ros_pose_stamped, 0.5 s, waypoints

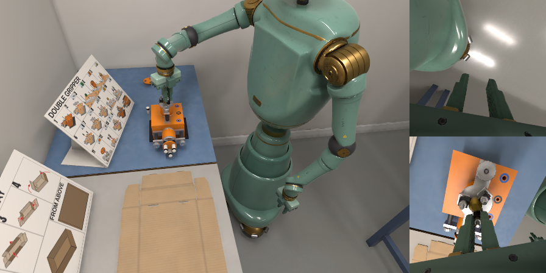R 496 -146 988, 1 1 -100, -97 -24 -2, 11. L 74 282 483, 0 0 -100, 2 100 0, 30. Base. Camera 729 688 1638, -31 -63 -71, -91 41 3
right_pose: {position: {x: 0.4961, y: -0.1464, z: 0.9881}, orientation: {x: -0.788, y: 0.616, z: -0.004, w: 0.007}}
right_gripper: {position: 0.0109}
left_pose: {position: {x: 0.0735, y: 0.2824, z: 0.4828}, orientation: {x: -0.008, y: -1.000, z: -0.001, w: 0.001}}
left_gripper: {position: 0.0295}
base: {forward: 0.0000, left: 0.0000, turn_left: 0.000}

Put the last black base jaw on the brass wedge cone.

right_pose: {position: {x: 0.4965, y: -0.1467, z: 0.9808}, orientation: {x: -0.788, y: 0.615, z: -0.004, w: 0.007}}
right_gripper: {position: 0.0000}
left_pose: {position: {x: 0.0736, y: 0.2823, z: 0.4828}, orientation: {x: -0.008, y: -1.000, z: -0.001, w: 0.001}}
base: {forward: -0.0001, left: 0.0002, turn_left: 0.000}
